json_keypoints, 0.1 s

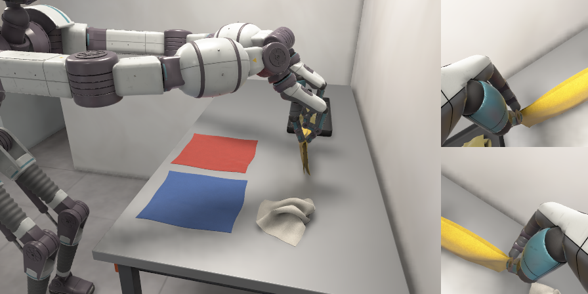R 1047 4 996, -1 1 -100, 100 1 -1, 0, tips 22 47 152, 25 67 153, 9 55 79. L 1045 220 997, 0 -1 -100, -100 1 0, 0, tips 22 -48 152, 26 -67 153, 9 -56 79. Base. Camera 1038 -982 1435, -22 87 -44, 97 24 0
{"right": {"points": [1047.4, 3.1, 1115.8, 1036.6, 3.8, 995.9, 1056.6, 3.9, 995.8], "thumb": [22.4, 47.3, 151.9], "index": [24.9, 67.0, 153.1], "middle": [8.8, 55.4, 78.9]}, "left": {"points": [1045.2, 221.0, 1117.0, 1035.3, 220.3, 997.0, 1055.3, 220.2, 997.0], "thumb": [22.2, -48.4, 151.7], "index": [25.7, -66.8, 153.3], "middle": [9.0, -55.6, 78.9]}, "base": [0.0, 0.0, 0.000]}

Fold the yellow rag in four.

{"right": {"points": [1048.4, 3.8, 1130.5, 1037.5, 4.2, 1010.5, 1057.5, 4.4, 1010.4], "thumb": [23.8, 66.3, 144.7], "index": [27.7, 50.0, 145.9], "middle": [8.8, 55.1, 79.2]}, "left": {"points": [1045.7, 221.0, 1132.1, 1035.7, 220.4, 1012.1, 1055.7, 220.3, 1012.1], "thumb": [23.9, -66.6, 144.6], "index": [28.3, -50.3, 146.1], "middle": [8.9, -55.8, 79.4]}}
